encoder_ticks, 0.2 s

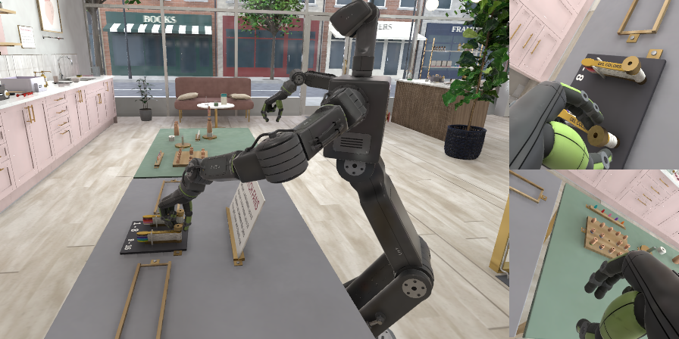R joints 67 87 -57 117 80 -63 21, 437 -372 267, 1 0 -100, 98 20 1, 33, tips 15 23 124, 24 70 126, 6 71 125, -10 40 66, -22 39 60. L joints 48 76 -71 103 55 -38 33, 469 385 64, -1 0 -100, -99 12 1, 32, tips 15 -23 124, 24 -70 125, 7 -70 125, -10 -40 66, -21 -39 60. Torso joints 462. Base. Camera -78 1172 561, 34 -88 -32, -93 -37 2
2806,3039,1394,3384,2963,1326,2283,33,15,23,124,24,70,126,6,71,125,-10,40,66,-22,39,60,2590,2913,1243,3218,2678,1619,2419,32,15,-23,124,24,-70,125,7,-70,125,-10,-40,66,-21,-39,60,462,0,0,2048

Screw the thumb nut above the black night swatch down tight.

2805,3038,1394,3383,2962,1328,2283,33,14,22,124,24,70,126,6,70,125,-10,40,66,-21,39,60,2487,2873,1365,3265,2483,1457,2719,32,15,-23,124,24,-70,125,7,-70,125,-10,-40,66,-21,-39,60,462,0,0,2048
